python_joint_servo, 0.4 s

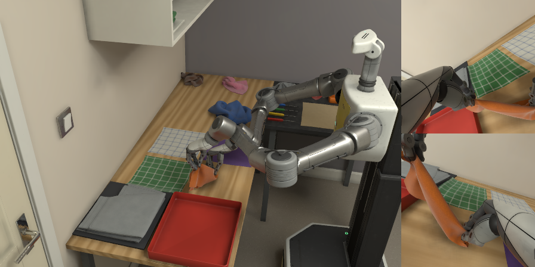R joints 62 26 -80 98 23 -73 114, 668 66 30, 7 32 -94, 97 -23 0, 0, tips 17 41 135, 25 53 135, 8 54 136, -11 51 132. L joints 73 59 -75 108 50 -68 74, 722 204 167, -1 0 -100, -100 0 1, 0, tips 17 -44 135, 26 -54 136, 9 -57 136, -11 -52 132. Torso joints 678. Base. Camera 493 1594 1195, 13 -84 -53, -99 -15 0
right.servo_j([1.089, 0.454, -1.395, 1.710, 0.409, -1.275, 1.991])
right.gripper.move(0.000)
right.move_thumb(0.017, 0.041, 0.135)
right.move_index(0.025, 0.053, 0.135)
right.move_middle(0.008, 0.054, 0.136)
right.move_ring(-0.011, 0.051, 0.132)
left.servo_j([1.268, 1.022, -1.310, 1.880, 0.880, -1.182, 1.289])
left.gripper.move(0.000)
left.move_thumb(0.017, -0.044, 0.135)
left.move_index(0.026, -0.054, 0.136)
left.move_middle(0.009, -0.057, 0.136)
left.move_ring(-0.011, -0.052, 0.132)
torso.move(0.678)
base.move(0.000, 0.000, 0.000)

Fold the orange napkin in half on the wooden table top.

right.servo_j([1.155, 0.529, -1.393, 1.771, 0.507, -1.282, 1.919])
right.move_thumb(0.019, 0.060, 0.128)
right.move_index(0.023, 0.044, 0.132)
right.move_middle(0.006, 0.047, 0.133)
right.move_ring(-0.011, 0.052, 0.132)
left.servo_j([1.269, 1.023, -1.309, 1.880, 0.881, -1.183, 1.289])
left.move_thumb(0.024, -0.091, 0.108)
left.move_index(0.018, -0.028, 0.122)
left.move_middle(0.005, -0.041, 0.128)
